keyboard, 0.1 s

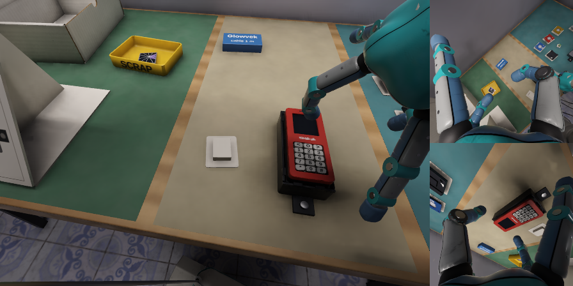R 147 153 156, 2 95 32, -99 -3 16, 70, tips 0 -42 123, 96 0 109, 0 41 123, -96 0 108. L -24 -169 312, 41 76 50, 91 -32 -26, 45, tips 0 29 111, 95 0 110, 0 -29 111, -96 0 109. Base. Head 24 52. Camera 238, 0 79 62, 100 0 0

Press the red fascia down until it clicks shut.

R> a4 r15 s4 i3 j2 z3 L> x1
